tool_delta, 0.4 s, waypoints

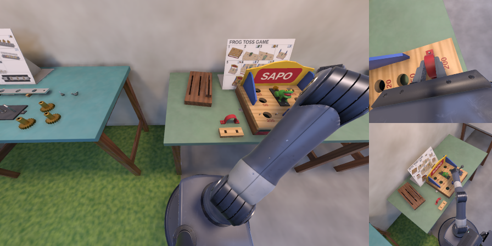R 686 442 426, 61 79 0, 1 -1 -100, 23. Base. Head 0 53. Camera 561, 0 80 60, 100 0 0

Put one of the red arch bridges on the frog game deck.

R499500501500500500514 B500500500 E497498
